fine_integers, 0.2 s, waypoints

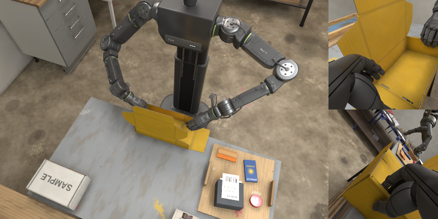R 416 -117 917, 12 18 -98, -9 98 17, 4, tips 13 30 105, 20 46 105, 3 47 105, -10 47 102, -23 48 91. L 406 169 989, -23 -45 -86, -86 50 -3, 70, tips 13 2 105, 17 -81 105, 3 -80 105, -10 -81 102, -23 -81 89. Base. Camera 1042 275 2109, -49 -20 -85, -37 93 -1
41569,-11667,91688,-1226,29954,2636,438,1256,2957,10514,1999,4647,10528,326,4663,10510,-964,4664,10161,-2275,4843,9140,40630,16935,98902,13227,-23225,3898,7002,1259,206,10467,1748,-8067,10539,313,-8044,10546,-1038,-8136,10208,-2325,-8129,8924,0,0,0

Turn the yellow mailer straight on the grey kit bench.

41545,-11695,91645,-1126,29953,2658,0,1354,2960,10513,1999,4551,10529,326,4564,10511,-914,4681,10159,-2175,4842,9140,40638,16921,98903,13230,-23228,3900,7019,1263,261,10461,1744,-8071,10536,317,-8062,10546,-1041,-8119,10210,-2345,-8267,8844,1,-8,-4
